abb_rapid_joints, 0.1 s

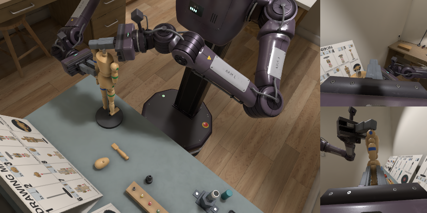R joints 40 55 -59 81 -1 71 64, 540 -148 234, 6 95 29, 100 -7 2, 14. L joints 61 27 -60 112 -28 -33 77, 541 -142 350, 60 -77 -22, -79 -62 0, 0. Torso joints 722. Base. Camera 886 287 827, -52 -26 -81, -60 79 13
T_ROB_R: MoveAbsJ [40.0,54.7,-59.4,81.1,-0.7,71.1,63.5], vmax, fine, tool0;
T_ROB_R: g_MoveTo 14.3;
T_ROB_L: MoveAbsJ [61.0,26.6,-60.1,112.5,-28.3,-33.2,76.7], vmax, fine, tool0;
T_ROB_L: g_MoveTo 0.0;
Set_torso [722.1];
Set_base [0.0,0.0,0.0];

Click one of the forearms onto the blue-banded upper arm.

T_ROB_R: MoveAbsJ [39.6,54.5,-59.3,81.0,-0.7,71.0,63.6], vmax, fine, tool0;
T_ROB_R: g_MoveTo 30.3;
T_ROB_L: MoveAbsJ [61.2,26.5,-59.9,112.4,-28.7,-33.3,77.0], vmax, fine, tool0;
T_ROB_L: g_MoveTo 0.4;
